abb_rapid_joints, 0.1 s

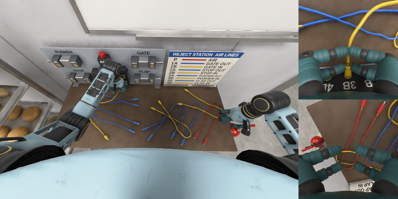R joints -38 51 25 131 55 -96 -56, 286 -387 131, 0 0 -100, 29 96 0, 20, tips 19 -18 109, 19 18 109, -19 18 109, -19 -18 109. L joints 28 14 -26 78 17 -97 -69, 514 211 52, 5 10 -99, 0 99 10, 0, tips 19 6 107, 19 -6 107, -19 -11 107, -19 11 107. Torso joints 834. Base. Head 1 62. Camera 113 0 675, 47 1 -88, 2 -100 0
T_ROB_R: MoveAbsJ [-37.8,50.7,25.2,130.7,55.0,-95.9,-55.5], vmax, fine, tool0;
T_ROB_R: g_MoveTo 19.6;
T_ROB_R: Set_thumb [18.6,-17.9,109.1];
T_ROB_R: Set_index [18.6,17.9,108.9];
T_ROB_R: Set_middle [-18.6,17.9,108.9];
T_ROB_R: Set_ring [-18.6,-17.8,109.0];
T_ROB_L: MoveAbsJ [27.7,14.3,-26.2,77.8,17.4,-97.2,-69.5], vmax, fine, tool0;
T_ROB_L: g_MoveTo 0.0;
T_ROB_L: Set_thumb [18.6,5.8,107.1];
T_ROB_L: Set_index [18.6,-6.4,107.2];
T_ROB_L: Set_middle [-18.6,-11.4,106.9];
T_ROB_L: Set_ring [-18.6,11.2,107.3];
Set_torso [834.1];
Set_base [0.0,0.0,0.0];
Set_head [1.3,61.8];

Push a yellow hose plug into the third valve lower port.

T_ROB_R: MoveAbsJ [-37.2,51.0,24.6,130.3,55.1,-95.8,-55.4], vmax, fine, tool0;
T_ROB_R: g_MoveTo 20.4;
T_ROB_R: Set_thumb [18.6,-18.4,108.6];
T_ROB_R: Set_index [18.6,18.2,109.1];
T_ROB_R: Set_middle [-18.6,18.2,109.1];
T_ROB_R: Set_ring [-18.6,-18.3,109.1];
T_ROB_L: MoveAbsJ [29.9,13.4,-26.4,74.0,17.4,-95.9,-70.2], vmax, fine, tool0;
T_ROB_L: Set_thumb [18.6,-4.3,98.8];
T_ROB_L: Set_index [18.6,8.9,92.8];
T_ROB_L: Set_middle [-18.6,4.9,93.5];
T_ROB_L: Set_ring [-18.6,-5.3,93.2];
Set_base [0.1,-0.1,0.0];
